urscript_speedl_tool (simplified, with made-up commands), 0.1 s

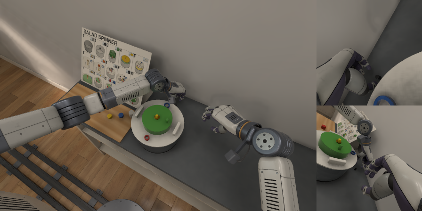R 177 555 289, -18 94 30, -48 -35 81, 27, tips 15 26 124, 24 68 126, 6 68 125, -9 40 66, -21 39 60. L 75 697 488, 0 100 0, -88 0 -47, 20, tips 15 -22 124, 15 -71 125, 6 -43 74, -10 -40 66, -21 -39 59. Base. Camera 753, -2 83 55, 100 2 0

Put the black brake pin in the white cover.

right: speedl(in_tool([0.000, 0.000, 0.000, 0.00, 0.00, 0.00]), a=5)
right: rq_move(185)
right: set_thumb([0.000, 0.000, 0.000])
right: set_index([0.000, 0.000, 0.000])
right: set_middle([0.000, 0.000, 0.000])
right: set_ring([0.000, 0.000, 0.000])
right: set_little([0.000, 0.000, 0.000])
left: speedl(in_tool([-0.005, -0.011, 0.100, 0.00, 0.00, 0.00]), a=5)
left: rq_move(216)
left: set_thumb([-0.001, -0.046, 0.008])
left: set_index([0.001, 0.050, 0.000])
left: set_middle([0.000, 0.000, 0.000])
left: set_ring([0.000, 0.000, 0.000])
left: set_little([0.000, 0.000, 0.000])
set_base([0.000, 0.000, 0.00])
